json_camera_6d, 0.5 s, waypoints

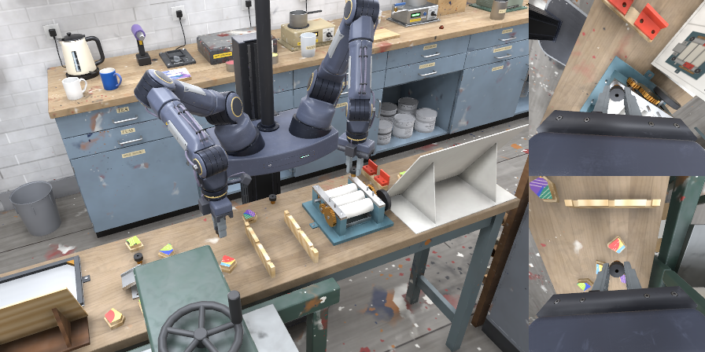R -123 148 1234, 4 82 57, 46 49 -74, 26. L 301 -20 1501, 4 82 56, 79 32 -52, 24. Base. Camera 964, -5 -82 -57
{"right": {"position": [-0.123, 0.148, 1.234], "rotation": [0.888, -0.292, 0.355, 0.458, 0.486, -0.744], "gripper": 0.026}, "left": {"position": [0.301, -0.020, 1.501], "rotation": [0.609, -0.469, 0.639, 0.792, 0.316, -0.523], "gripper": 0.024}, "base": [0.000, 0.000, 0.000]}

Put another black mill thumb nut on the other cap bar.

{"right": {"position": [0.038, 0.107, 1.271], "rotation": [0.458, -0.525, 0.717, 0.887, 0.223, -0.403], "gripper": 0.000}, "left": {"position": [0.302, -0.018, 1.502], "rotation": [0.609, -0.470, 0.639, 0.792, 0.315, -0.523], "gripper": 0.000}, "base": [0.000, 0.000, 0.000]}
